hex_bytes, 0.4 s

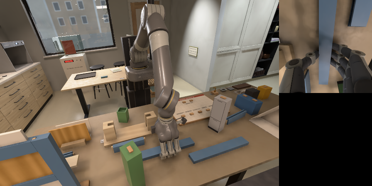R 77 529 411, 0 100 1, 25 1 -97, 36, tips 0 -32 176, 30 27 178, 0 27 178, -30 27 178. Base. Camera 554, -4 47 88, 100 9 0

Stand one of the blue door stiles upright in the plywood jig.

8017FF791800800800DEF8008597CB8007BD7E38007BD7E38007B07E2800800800
